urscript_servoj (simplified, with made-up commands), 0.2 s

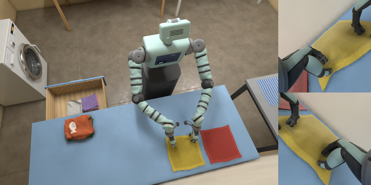R joints 64 24 -51 59 52 -64 69, 665 -81 814, 1 14 -99, 100 -1 1, 22, tips 13 23 104, 17 57 105, 4 57 104. L joints 65 21 -48 56 51 -64 66, 669 67 814, 1 -14 -99, -100 1 -1, 23, tips 13 -22 104, 18 -57 105, 3 -57 104. Torso joints 237. Base. Camera 808 -386 2147, -42 10 -90, 22 98 0
right: servoj([1.1221, 0.4168, -0.8896, 1.0362, 0.9093, -1.1219, 1.1994])
right: rq_move(186)
right: set_thumb([0.013, 0.023, 0.104])
right: set_index([0.017, 0.057, 0.105])
right: set_middle([0.004, 0.057, 0.104])
left: servoj([1.1310, 0.3584, -0.8437, 0.9747, 0.8833, -1.1208, 1.1498])
left: rq_move(183)
left: set_thumb([0.013, -0.022, 0.104])
left: set_index([0.018, -0.057, 0.105])
left: set_middle([0.003, -0.057, 0.104])
set_torso([0.237])
set_base([0.000, 0.000, 0.0000])

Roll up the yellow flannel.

right: servoj([1.1232, 0.4112, -0.8908, 1.0203, 0.9129, -1.1131, 1.1892])
right: rq_move(156)
right: set_thumb([0.012, 0.016, 0.105])
right: set_index([0.018, 0.061, 0.106])
right: set_middle([0.003, 0.060, 0.106])
left: servoj([1.1325, 0.3531, -0.8450, 0.9602, 0.8860, -1.1131, 1.1418])
left: rq_move(158)
left: set_thumb([0.012, -0.017, 0.105])
left: set_index([0.018, -0.061, 0.105])
left: set_middle([0.003, -0.060, 0.105])
